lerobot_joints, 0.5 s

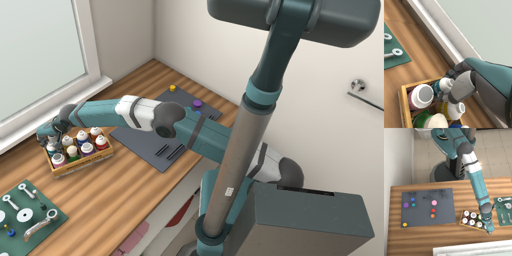R joints -75 71 47 24 1, 251 756 77, 0 1 -100, 27 96 1, 33, tips 15 21 124, 24 69 126, 6 69 125. Torso joints 656. Base. Camera -402 282 1013, 67 -3 -75, 8 -99 11
{"j1.pos": -74.7, "j2.pos": 70.5, "j3.pos": 47.4, "j4.pos": 24.5, "j5.pos": 0.5, "grip.pos": 34, "thumb_x.pos": 15.4, "thumb_y.pos": 21.3, "thumb_z.pos": 124.2, "index_x.pos": 23.8, "index_y.pos": 69.4, "index_z.pos": 125.8, "middle_x.pos": 6.0, "middle_y.pos": 69.3, "middle_z.pos": 125.3, "t1.pos": 656.0, "forward.pos": 0.0, "left.pos": 0.0, "turn_left.pos": 0.0}

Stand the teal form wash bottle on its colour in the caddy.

{"j1.pos": -74.7, "j2.pos": 70.7, "j3.pos": 47.4, "j4.pos": 24.3, "j5.pos": 0.6, "grip.pos": 33, "thumb_x.pos": 15.4, "thumb_y.pos": 20.7, "thumb_z.pos": 124.2, "index_x.pos": 23.8, "index_y.pos": 69.9, "index_z.pos": 125.8, "middle_x.pos": 6.0, "middle_y.pos": 69.8, "middle_z.pos": 125.3, "t1.pos": 656.0, "forward.pos": 0.1, "left.pos": 0.0, "turn_left.pos": 0.0}
